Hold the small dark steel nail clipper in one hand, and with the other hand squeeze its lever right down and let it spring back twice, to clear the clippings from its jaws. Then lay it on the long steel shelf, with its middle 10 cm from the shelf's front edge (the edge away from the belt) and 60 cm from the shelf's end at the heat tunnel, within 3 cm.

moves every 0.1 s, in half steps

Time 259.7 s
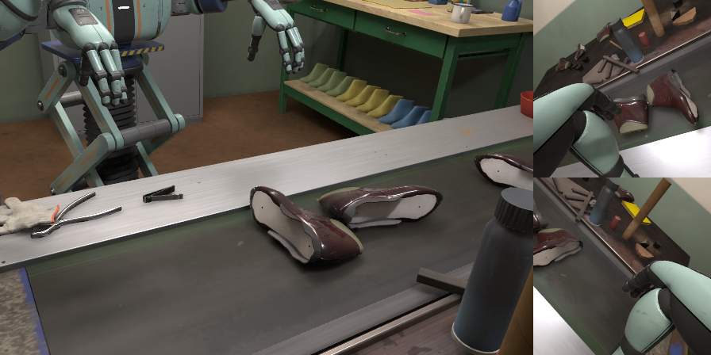C528 R435572459499600500573501432096t515488623i521606624m504606625r487607622e347567476 L509569521500600499426501567096t515512623i521394624m504394625r487393622e516539616

R498500503 L498498503
Rm500498500
Ri498500500m500481499r500489501
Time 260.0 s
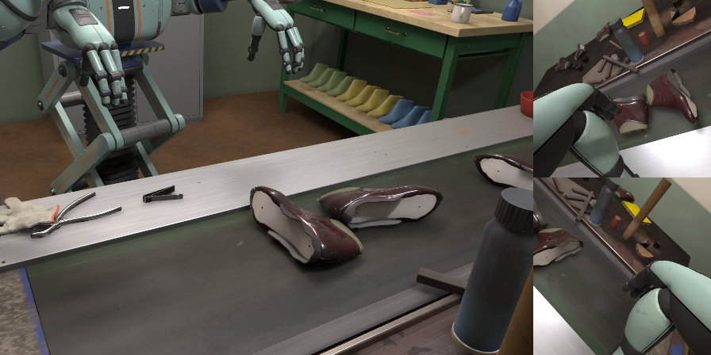C528 R435572459499600500573501432096t515488623i521606624m504605625r487606622e347567476 L509569521500600500426500567096t515512623i521394624m504394625r487393622e516539616

Ri496500500m500456485r500458494
Ri495500500m502445462r502436467
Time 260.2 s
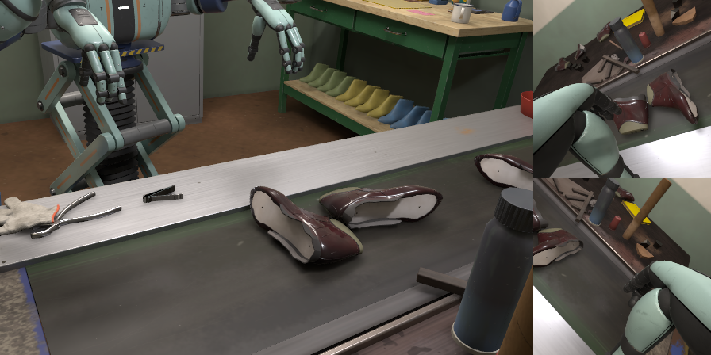C528 R435572459499600500573501432086t515488623i518605624m504573618r487578620e347567476 L509569521500600500426500567096t515512623i521394624m504394625r487393622e516539616

Rm502458456r503449447
Ri498500500m502482468r502477457
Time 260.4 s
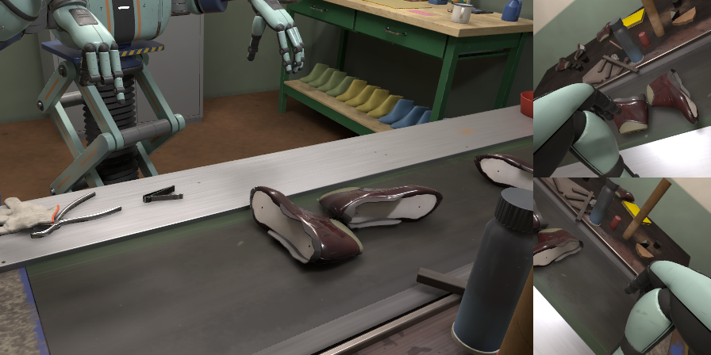C528 R435572459499600500573501432072t515488623i516604624m506545585r490540581e347567476 L509569521500600500426500567096t515512623i521394624m504394625r487393622e516539616

Rr501496478
Rm500499494r500499493
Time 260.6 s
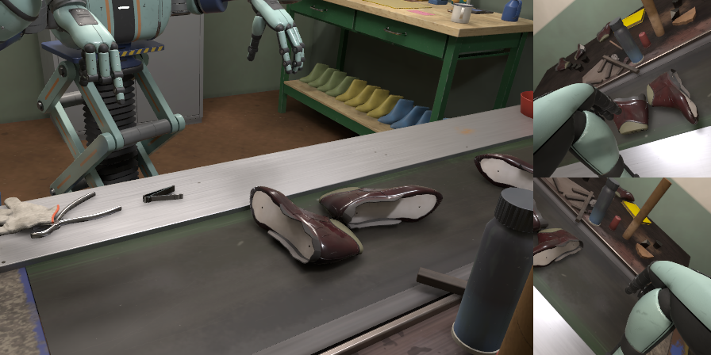C528 R435572459499600500573501432072t515488623i516605624m506544578r490540571e347567476 L509569521500600500426500567096t515512623i521394624m504394625r487393622e516539616

Rm500500496r500500495
Lm500502500
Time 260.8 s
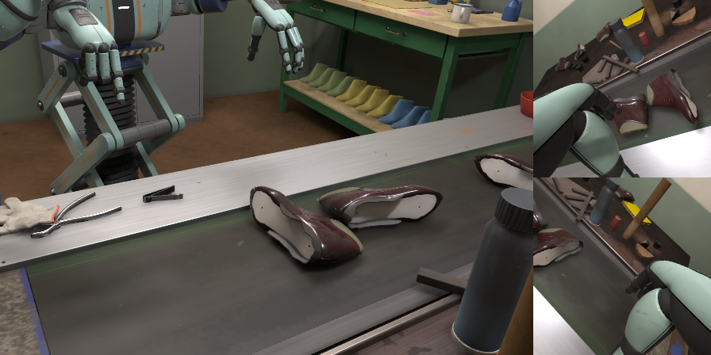C528 R435572459499600500573501432072t515488623i516605624m506544575r490540567e347567476 L509569521500600500426500567096t515512623i521394624m504394625r487393622e516539616

Li498500500m500519499r500511501
Li496500500m500544485r500542494
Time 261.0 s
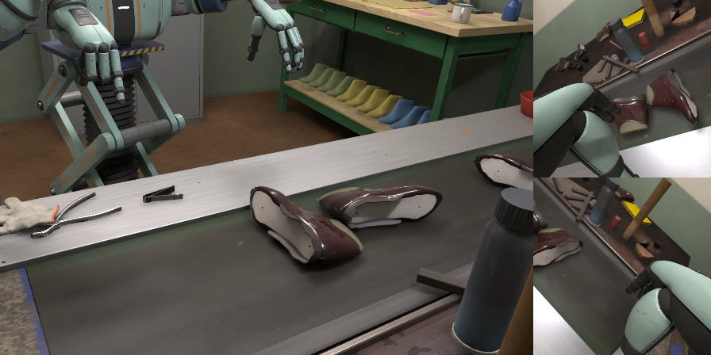C528 R435572459499600500573501432072t515488623i516605624m506544575r490540567e347567476 L509569521500600500426500567096t515512623i520394624m504406625r487400622e516539616

Li495500500m501555462r502564467
Lm502542456r503552448
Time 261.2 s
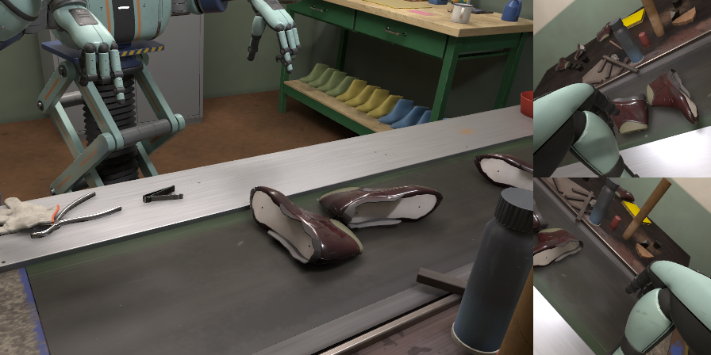C528 R435572459499600500573501432072t515488623i516605624m506544575r490540566e347567476 L509569521500600500426500567076t515512623i517395624m505447600r488449603e516539616

Li498500500m502518468r503524455
Lm501504487r501503476
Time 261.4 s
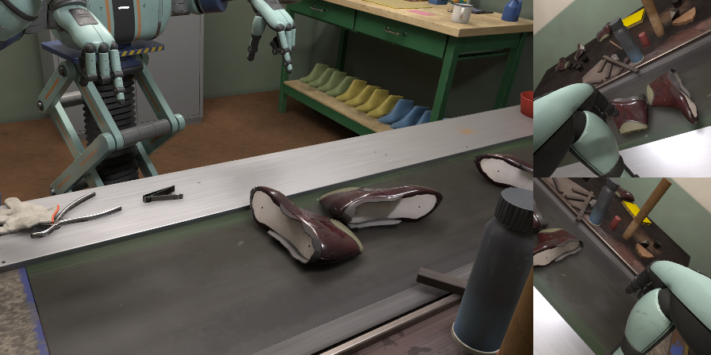C528 R435572459499600500573501432072t515488623i516605624m506544575r490540566e347567476 L509569521500600500426500567071t515512623i516396624m506456580r490460572e516539616

Lm501501494r500500492
Li499500500m500500496r500500496
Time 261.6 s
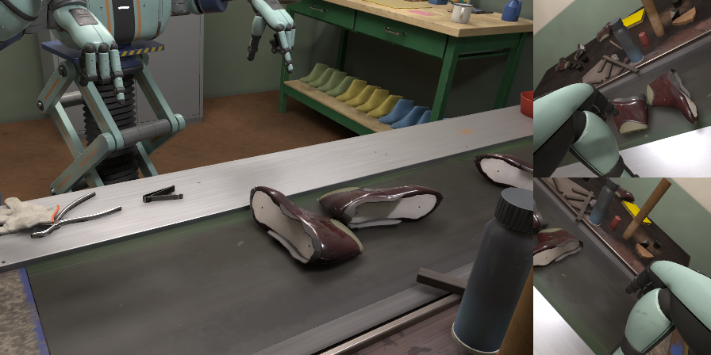C528 R435572459499600500573501432072t515488623i516605624m506544575r490540566e347567476 L509569521500600500426500567072t515512623i516395624m506456577r490460568e516539616

R499504504t500504501i500497501 Lt500497501i500504501r500500498
R502514511t500507502i500493502 Lt500493501i500507501m500500498
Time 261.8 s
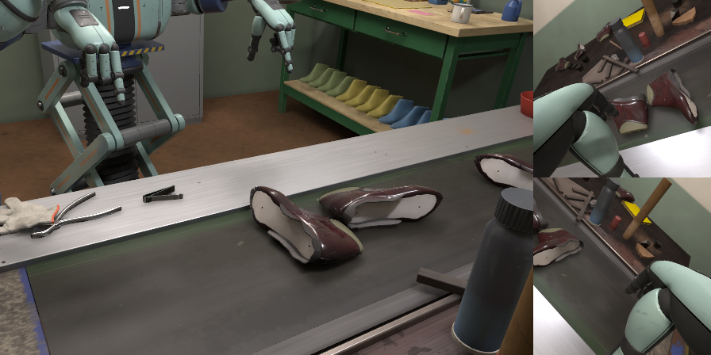C528 R435573459499600500573501432069t515490624i516604624m506544575r490540566e347567476 L509569521500600500426500567069t515511623i515397625m506456575r490460566e516539616

R507526519t500510501i500490501 Lt500490501i500510501
R511536524t500511500i500489500 Lt500489500i500510500
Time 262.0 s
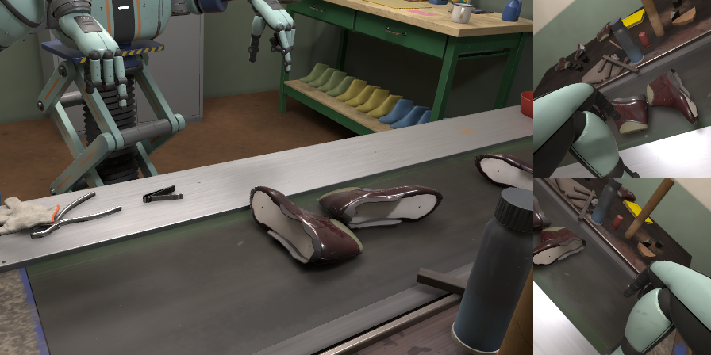C528 R436576462499600500573501432058t515496625i516596626m506544575r490540566e346569476 L509569521500600500426500567058t515504624i515404625m506456574r490460566e516539616

R514544526t500511500i500490500 Lt500489500i500510500
R516548527t500510500i500491500 Lt500489500i500510500
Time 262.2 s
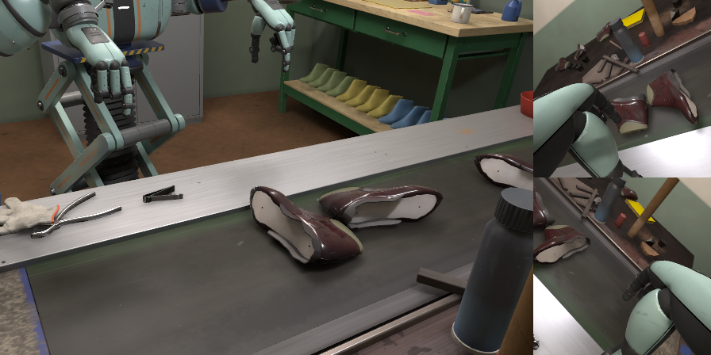C528 R438581464499600500573501432049t515503624i516590625m506544575r490540566e347571477 L509569521500600500426500567048t515497624i515411625m506456574r490460566e516539616

R514550529t500510500i500490500 Lt500493500
R513550528t500511500i500489500 Lt500494500i500506500
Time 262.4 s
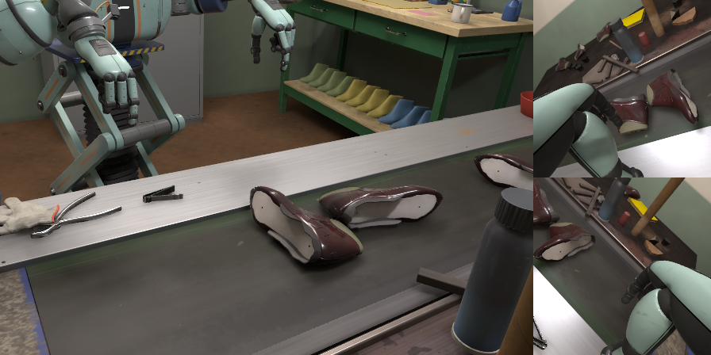C528 R440587467499600500573501432040t515509625i516584625m506544575r490540566e347573477 L509569521500600500426500567041t515492624i515415625m506456574r490460566e516539616

R513550528t500511500i500489500 Lt500495500i500504500
R511550527t500510500i500489500 Lt500495500i500506500
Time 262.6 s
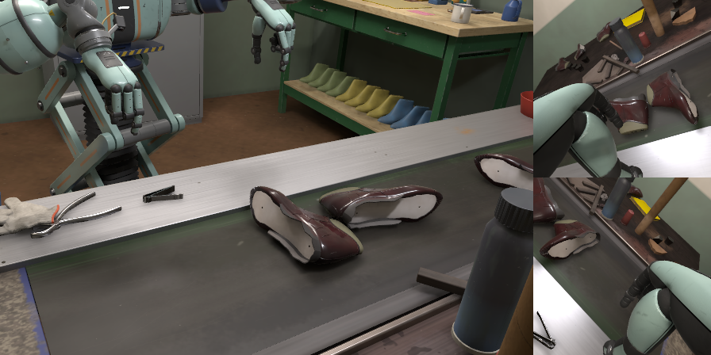C528 R442593470499600500573501432029t515516625i516577625m506544575r490540566e347576477 L509569521500600500426500567037t515489624i515418625m506456574r490460566e516539616

R511552524t500509500i500495500 Lt501484499i501516499m500500497r500500498
R511552524t500502500i500495500 Lt500499500i499500500m499500500r500499500
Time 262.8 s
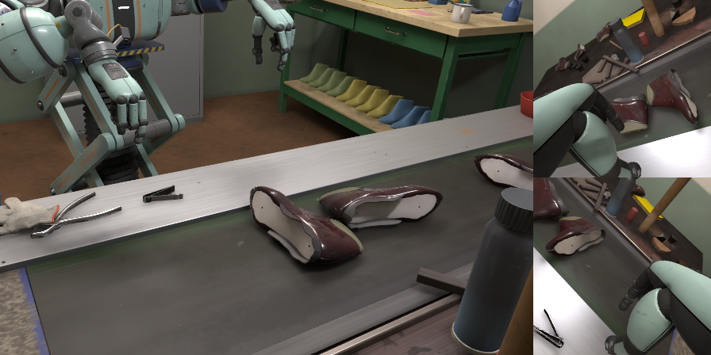C528 R443599472499600500573501432022t515521625i516573625m506544575r490540566e347579478 L509569521500600500426500567025t516482624i516427625m506456573r490460565e516539616

R512552522t500503500i499497500 Li499495500m500500501
R510552521499500497500t500503499i500495499m500500499r500500499 Lr500500501
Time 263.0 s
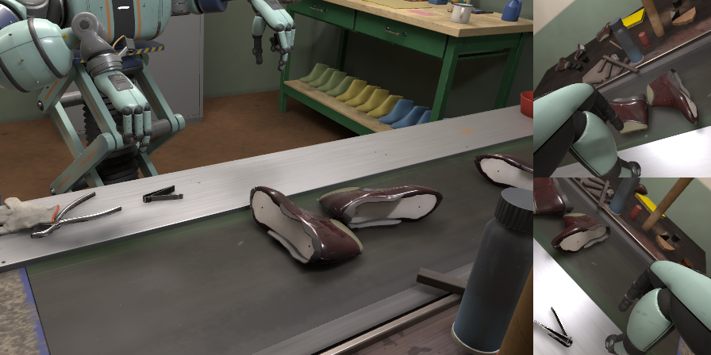C528 R444605475499600500573501432021t515521625i515571625m506544575r490540566e348582479 L509569521500600500426500567032t515486624i515420625m506456574r490459566e516539616

R508554520t501514497i501486497m500500497r500500497 Li500497500
R508554517t500501500i500499500m500499500r500500499
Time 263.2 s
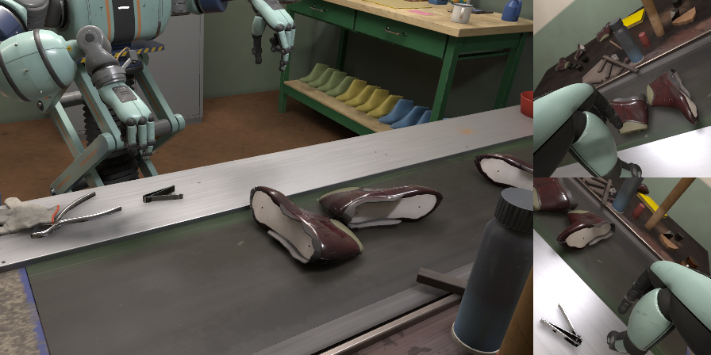C528 R445611477500600500573500432010t516528623i516564624m506544573r490540565e347585480 L509569521500600500426500567034t515487624i515419625m506456574r490460566e516539616

R507556514i499504501m500500501r500500501
R506556513
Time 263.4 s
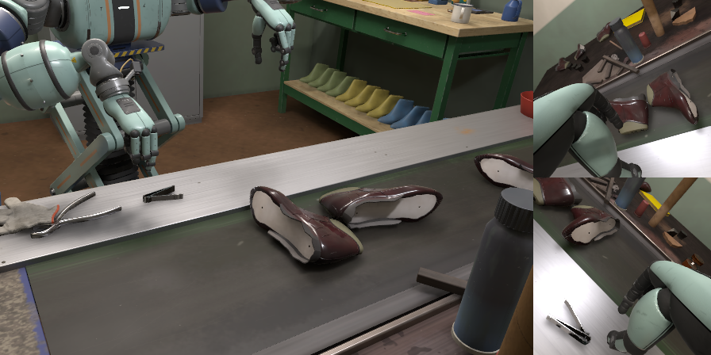C528 R446617478500600500573500432016t515525624i515569625m506543574r490540566e347588481 L509569521500600500426500567035t515487624i515419625m506456574r490460566e516539616

R502554511e507522507
R502550508
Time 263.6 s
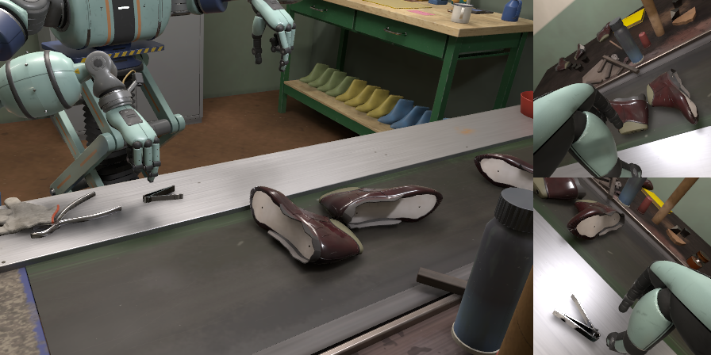C528 R447623479500600500573500432018t515524624i515570625m506544574r490540566e347590482 L509569521500600500426500567035t515487624i515419625m506456574r490460566e516539616

R501540506
R501528503
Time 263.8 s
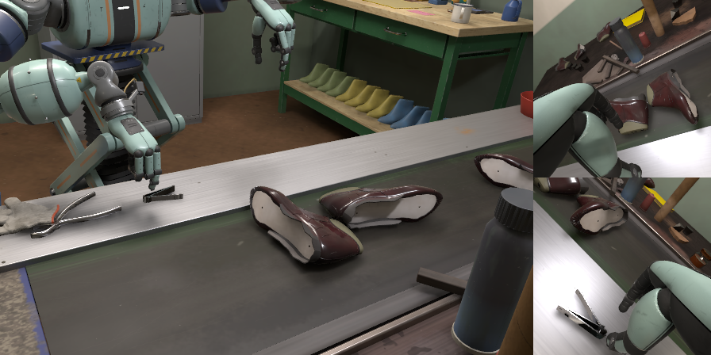C528 R447627479500600500573500432018t515524624i515570625m506544574r490540566e347591482 L509569521500600500426500567035t515487624i515419625m506456574r490460566e516539616

R499516502
hold
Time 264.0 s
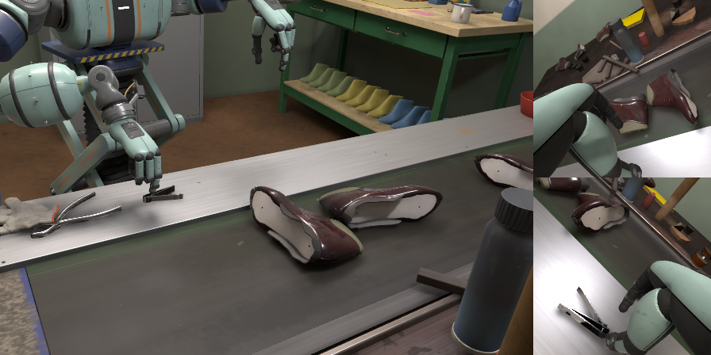C528 R447629479500600500573500432018t515524624i515570625m506544574r490540566e346592483 L509569521500600500426500567035t515487624i515419625m506456574r490460566e516539616

hold
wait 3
R498496503 L495498504
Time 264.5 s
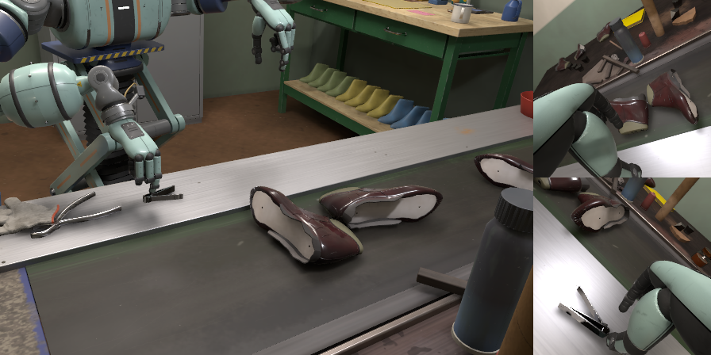C528 R447629479500600500573500432018t515524624i515570625m506544574r490540566e346592483 L509569521500600500426500567035t515487624i515419625m506456574r490460566e516539616

hold
hold
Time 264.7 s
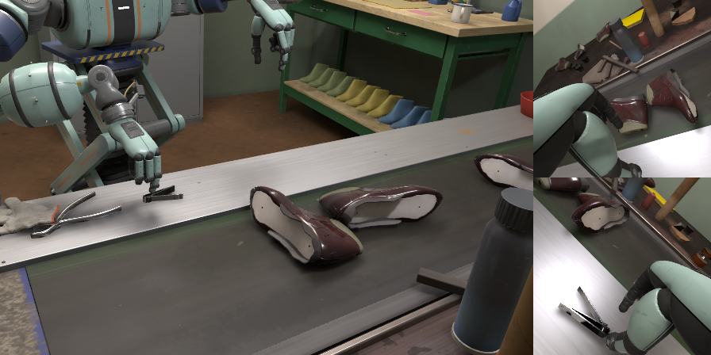C528 R447629480500600500573500432018t515524624i515570625m506544574r490540566e346592483 L509569521500600500426500567035t515487624i515419625m506456574r490460566e516539616

hold
hold
R499502504
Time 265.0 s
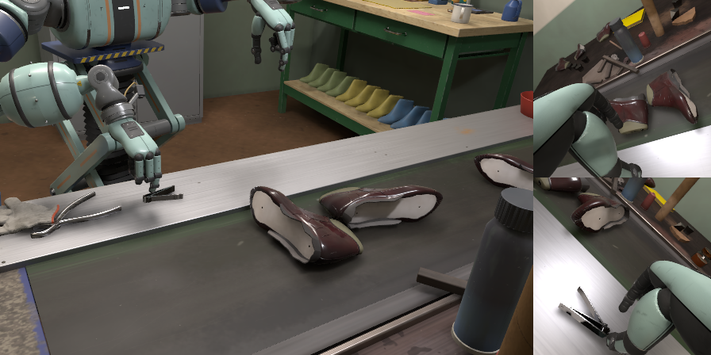C528 R447629480500600500573500432018t515524624i515570625m506544574r490540566e346592483 L509569521500600500426500567035t515487624i515419625m506456575r490460566e516539616

R499504509
R498506511
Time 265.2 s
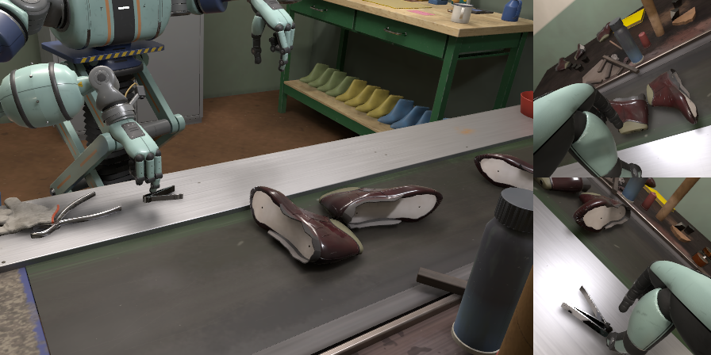C528 R447629481500600500573500432018t515524624i515570625m506544574r490540566e346593483 L509569521500600500426500567035t515487624i515419625m506456574r490460566e516539616

R499506509
R500506507
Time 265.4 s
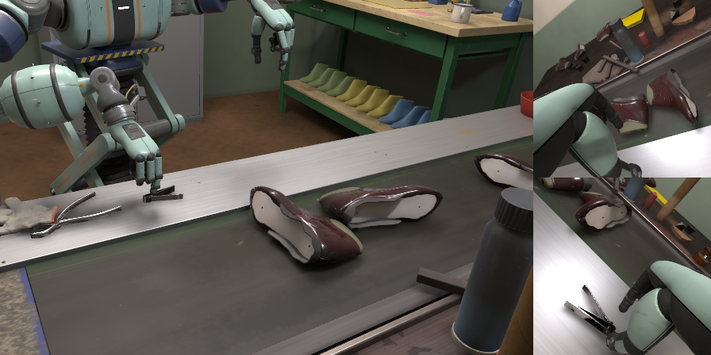C528 R447630481500600500573500432018t515524624i515570625m506544574r490540566e347593483 L509569521500600500426500567035t515487624i515419625m506456575r490460566e516539616

R500506507
R498506506
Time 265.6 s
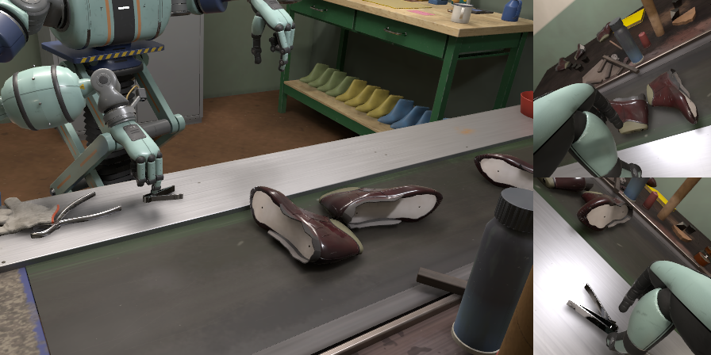C528 R447631482500600500573500432018t515524624i515570625m506544574r490540566e347594484 L509569521500600500426500567035t515487624i515419625m506456574r490460566e516539616

R498508503
R499510502
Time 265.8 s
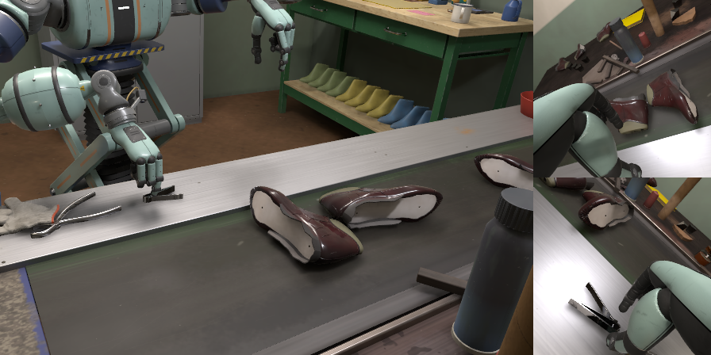C528 R447632482500600500573500432018t515524624i515570625m506544574r490540566e347594484 L509569521500600500426500567035t515487624i515419625m506456574r490460566e516539616

R499510502
R499510502
